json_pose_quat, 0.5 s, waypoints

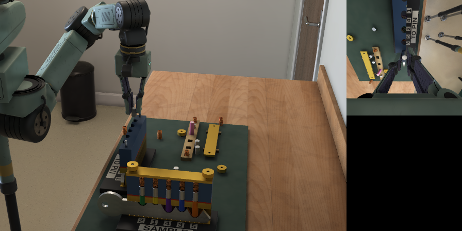R 526 -11 181, 0 0 -100, -99 15 0, 12. Base. Camera 616 -1220 744, 1 90 -44, 100 0 2
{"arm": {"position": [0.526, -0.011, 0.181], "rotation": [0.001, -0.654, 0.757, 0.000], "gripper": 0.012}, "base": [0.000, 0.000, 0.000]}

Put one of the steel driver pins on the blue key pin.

{"arm": {"position": [0.526, -0.011, 0.173], "rotation": [0.000, -0.653, 0.757, -0.001], "gripper": 0.007}}
